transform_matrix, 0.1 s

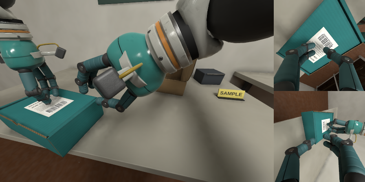R 363 86 959, 29 77 -57, 18 54 82, 20, tips 0 -19 145, 12 18 147, -12 18 147. L 428 264 910, 1 0 -100, -90 -43 -1, 20, tips 0 19 146, 12 -19 147, -12 -18 146. Base. Head 0 30. Camera 199 -1 1060, 87 0 -50, 0 -100 0
right matrix: -0.941 0.185 0.285 0.363 0.339 0.537 0.772 0.086 -0.011 0.823 -0.568 0.959; gripper: 0.020; thumb: 0.000 -0.019 0.145; index: 0.012 0.018 0.147; middle: -0.012 0.018 0.147
left matrix: 0.435 -0.900 0.011 0.428 -0.900 -0.435 0.004 0.264 0.001 -0.011 -1.000 0.910; gripper: 0.020; thumb: 0.000 0.019 0.146; index: 0.012 -0.019 0.147; middle: -0.012 -0.018 0.146
base: 0.000 0.000 0.000
head: -0.001 0.525

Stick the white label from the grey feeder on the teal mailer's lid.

right matrix: -0.941 0.186 0.283 0.363 0.339 0.539 0.771 0.087 -0.009 0.821 -0.570 0.958; gripper: 0.019
left matrix: 0.427 -0.904 0.002 0.422 -0.904 -0.427 0.004 0.248 -0.003 -0.003 -1.000 0.901; thumb: 0.000 0.018 0.146; middle: -0.012 -0.019 0.146
